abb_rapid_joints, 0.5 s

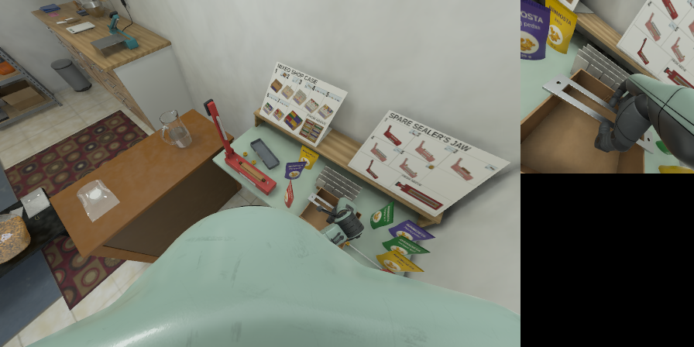R joints 67 -4 114 14 -75 -18, 319 -386 836, 4 3 -100, 68 -74 0, 24, tips 22 26 129, 22 85 130, 8 54 76, -13 52 67. Torso joints 680. Camera 97 -8 1644, 51 -6 -86, -12 -99 0
MoveAbsJ [67.2,-4.0,113.5,14.5,-75.2,-18.2], vmax, fine, tool0;
g_MoveTo 24.0;
Set_thumb [22.0,26.3,129.0];
Set_index [22.5,84.6,130.0];
Set_middle [8.2,54.1,75.7];
Set_ring [-13.4,51.6,67.0];
Set_torso [680.0];

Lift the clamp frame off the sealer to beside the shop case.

MoveAbsJ [67.2,-4.0,113.6,14.5,-75.3,-18.2], vmax, fine, tool0;
g_MoveTo 29.8;
Set_thumb [21.9,21.5,130.2];
Set_index [22.2,88.7,130.3];
Set_middle [8.2,54.2,75.6];
Set_ring [-13.4,51.7,66.9];
